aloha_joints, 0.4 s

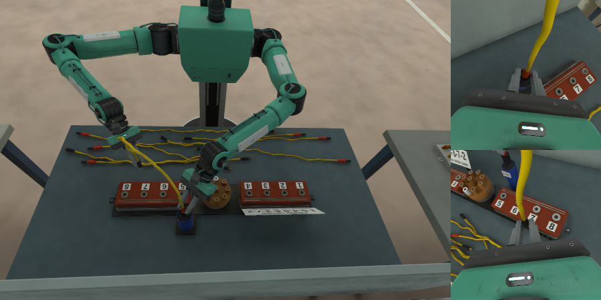R joints 104 68 -107 113 83 -40 14, 641 -293 167, 58 41 -70, 57 -82 0, 14. L joints 94 6 -98 60 84 -42 20, 822 -109 169, 54 -46 -71, -64 -77 1, 22. Torso joints 577. Base. Camera 1135 -39 945, -58 8 -81, 4 100 7
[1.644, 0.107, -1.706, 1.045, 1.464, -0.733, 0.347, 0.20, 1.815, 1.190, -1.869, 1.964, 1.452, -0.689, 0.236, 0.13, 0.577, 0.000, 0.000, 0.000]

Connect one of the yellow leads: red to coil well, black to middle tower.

[1.719, 0.238, -1.743, 1.334, 1.347, -0.748, 0.581, 0.26, 1.817, 1.190, -1.868, 1.965, 1.454, -0.692, 0.235, 0.00, 0.576, 0.000, 0.000, 0.000]
